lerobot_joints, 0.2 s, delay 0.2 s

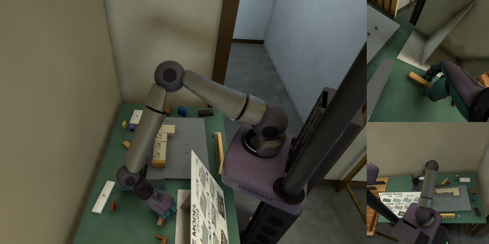R joints -14 72 38 90 -23 62 -136, 305 274 26, 0 0 -100, -97 -23 0, 24, tips 15 28 124, 24 68 125, 6 67 125, -10 40 66, -21 39 59. Torso joints 793. Base. Camera 74 635 889, 31 -66 -68, -89 -46 4
{"j1.pos": -14.5, "j2.pos": 71.9, "j3.pos": 38.0, "j4.pos": 90.2, "j5.pos": -22.9, "j6.pos": 62.5, "j7.pos": -135.6, "grip.pos": 25, "thumb_x.pos": 15.2, "thumb_y.pos": 28.4, "thumb_z.pos": 123.8, "index_x.pos": 23.7, "index_y.pos": 67.6, "index_z.pos": 125.0, "middle_x.pos": 5.8, "middle_y.pos": 67.2, "middle_z.pos": 124.8, "ring_x.pos": -10.0, "ring_y.pos": 40.0, "ring_z.pos": 66.0, "little_x.pos": -21.0, "little_y.pos": 39.0, "little_z.pos": 59.3, "t1.pos": 793.1, "forward.pos": 0.0, "left.pos": 0.0, "turn_left.pos": 0.0}

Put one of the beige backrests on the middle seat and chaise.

{"j1.pos": -14.5, "j2.pos": 72.2, "j3.pos": 37.9, "j4.pos": 89.9, "j5.pos": -23.0, "j6.pos": 62.6, "j7.pos": -135.6, "grip.pos": 19, "thumb_x.pos": 15.1, "thumb_y.pos": 30.5, "thumb_z.pos": 124.2, "index_x.pos": 23.7, "index_y.pos": 63.0, "index_z.pos": 125.2, "middle_x.pos": 5.8, "middle_y.pos": 63.7, "middle_z.pos": 124.9, "ring_x.pos": -10.0, "ring_y.pos": 40.4, "ring_z.pos": 66.0, "little_x.pos": -20.9, "little_y.pos": 39.1, "little_z.pos": 59.1, "t1.pos": 793.1, "forward.pos": 0.0, "left.pos": 0.0, "turn_left.pos": 0.0}
